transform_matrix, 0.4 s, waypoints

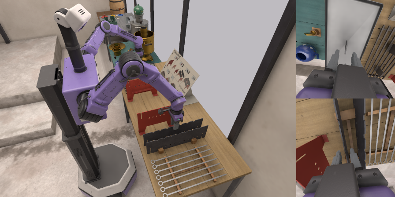R 499 -262 135, 0 0 -100, 0 -100 0, 29. L 503 551 104, 0 0 -100, -2 -100 0, 40. Base. Camera 163 -889 991, 20 71 -67, 95 -30 -3
right matrix: 1.000 0.000 0.001 0.499 0.000 -1.000 -0.001 -0.262 0.001 0.001 -1.000 0.135; gripper: 0.029
left matrix: 1.000 -0.020 0.001 0.503 -0.020 -1.000 0.001 0.551 0.001 -0.001 -1.000 0.104; gripper: 0.040
base: 0.000 0.000 0.000

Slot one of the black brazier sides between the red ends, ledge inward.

right matrix: 1.000 0.001 0.003 0.498 0.001 -1.000 0.000 -0.263 0.003 0.000 -1.000 0.056
